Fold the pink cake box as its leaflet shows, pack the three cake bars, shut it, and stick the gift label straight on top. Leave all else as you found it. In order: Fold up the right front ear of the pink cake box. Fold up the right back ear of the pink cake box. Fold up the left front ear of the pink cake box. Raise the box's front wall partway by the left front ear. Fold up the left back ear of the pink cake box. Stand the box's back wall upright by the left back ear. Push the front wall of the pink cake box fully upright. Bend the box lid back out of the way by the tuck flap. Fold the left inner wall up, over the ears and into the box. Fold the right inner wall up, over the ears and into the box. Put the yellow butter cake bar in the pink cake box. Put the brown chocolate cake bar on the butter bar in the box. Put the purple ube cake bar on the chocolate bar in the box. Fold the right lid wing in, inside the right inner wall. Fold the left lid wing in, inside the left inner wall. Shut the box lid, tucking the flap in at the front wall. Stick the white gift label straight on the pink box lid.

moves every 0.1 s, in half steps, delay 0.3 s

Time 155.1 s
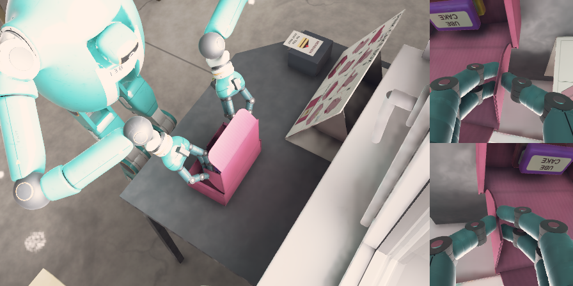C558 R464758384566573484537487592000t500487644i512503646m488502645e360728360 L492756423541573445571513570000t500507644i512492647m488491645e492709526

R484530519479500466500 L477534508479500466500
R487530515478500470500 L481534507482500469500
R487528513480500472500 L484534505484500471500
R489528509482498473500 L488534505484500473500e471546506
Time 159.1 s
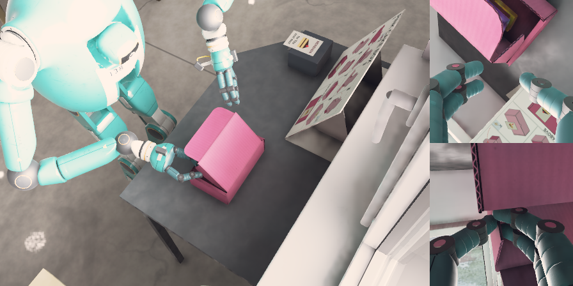C558 R458772390592517464536500593000t500488645i512499644m488503647e335754385 L486744434521581445504555583039t500529645i512472647m488473646e494701538

Rt500513494i500491495m500494497 L470502449524458522500
Rt500511495i500492496m500495498 L472502448522456522500
Rt500509496i500493497m500496498 L472504448522456522500
L472504448522458522500
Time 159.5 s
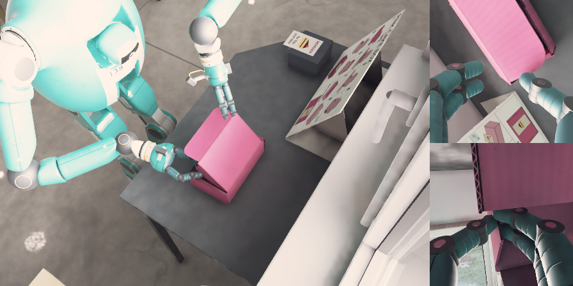C558 R458772390592517464536500593000t500488645i512499644m488503646e335754385 L480744423517592464468539586039t500529645i512472647m488473646e493700514

L472504448522458522500
Rt500510496 L472506450521458520500
L476516454519462518500
L479526460517468515500
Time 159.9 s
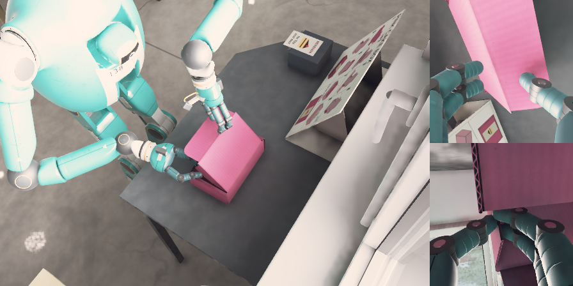C558 R458772390592517464536500593000t500488645i512499644m488503647e335754385 L473745412510598485437517576039t500529645i512472647m488473646e485699493

L484530471513474513500
L488530479509482509500
L493520487504490504500
hold
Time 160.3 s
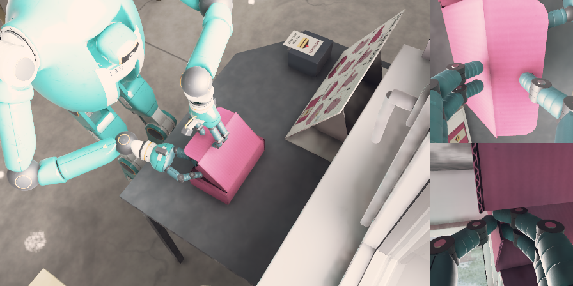C558 R458772390592517464536500593000t500488645i512499644m488503647e335754385 L468750404500600500419500559039t500529645i512472647m488473646e476699479

Rt500512495i500492496m500494498
Rt500513494i500491495m500493497 Lm500500501
Rt500510495i500493496m500494497
Rt500503499i500497499m500498499
R500496500t500499500i500501500m500501500
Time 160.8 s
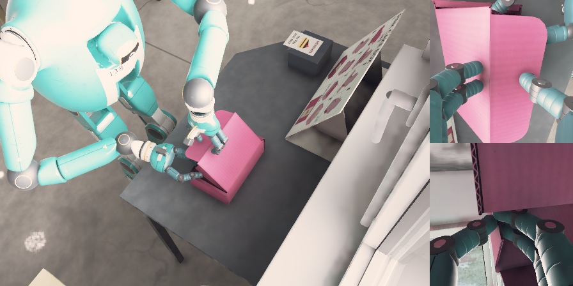C558 R458772390592517464536500593000t500488645i512499644m488503647e335754385 L467752403498600502416497555040t500529645i512472647m488472647e474700476

R498496500t500498500i500502500m500503500
Rt500497500i500504500m500504500
R498498502t500496500i500505501m500505500
R494500504t500491500i500516502m500513500 Li500501500
R479498508t500491499i500516502
R465496511t500493499i500512501
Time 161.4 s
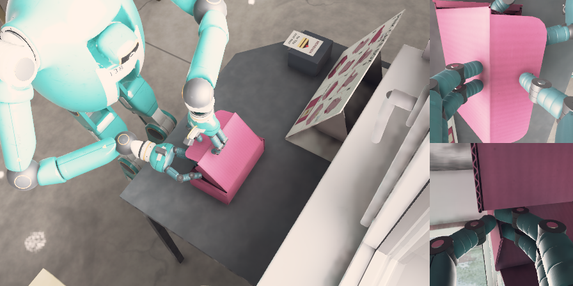C558 R457771390592517464536500593002t500484646i512502644m488506647e334754385 L467752403498600501416497555040t500529645i512472647m488472647e474700476

R451492510504500502500t500498500i500505501
R444490502510498507500t500504500
R452490470523496516500t500506500 Lm500500499
R466490441534494525500
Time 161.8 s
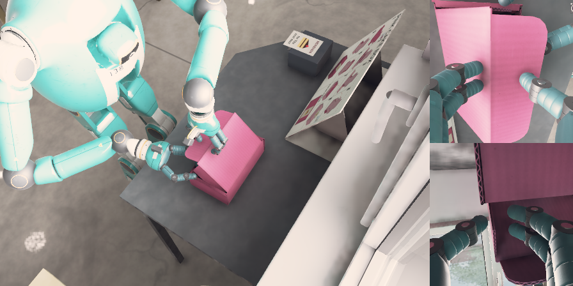C558 R453771392592517464536500593024t500475645i512516646m488516647e331753386 L467752403498600501416497555040t500529645i512472647m488472647e474700476

R481490430542492529500t500503500
R493492431542492529500
R509496439542494531500
R524502446542494531500
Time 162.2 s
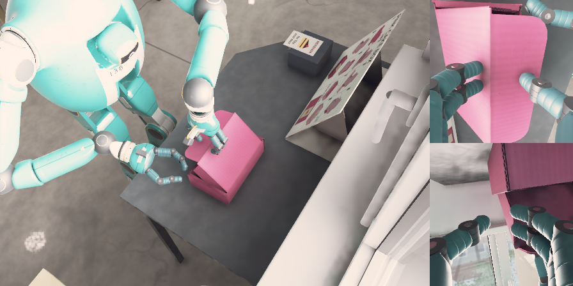C558 R443769385589535472534486593020t500480645i512518647m488518647e322735370 L467752403498600501417497555040t500529645i512472647m488472646e474700476

R538504453540494529500
R543504459538496527500
R543504467534496525500
R536504473529496520500e572430478
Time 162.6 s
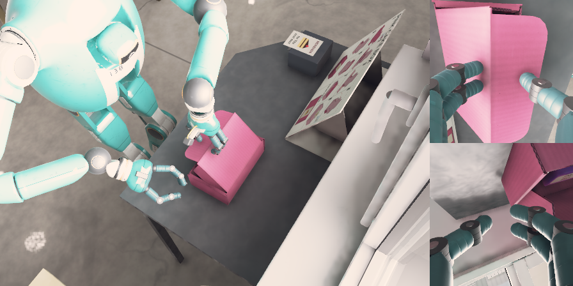C558 R444769374582557489535468588019t500481645i512518647m488518647e328717357 L467752403498600501417497555040t500529645i512472647m488472646e474700476

R534504475525496518500e565444485
R536504475525498518500e559472493 Lt500499500
R544510477527498520500e560512501
R554514480530496522500e567542509
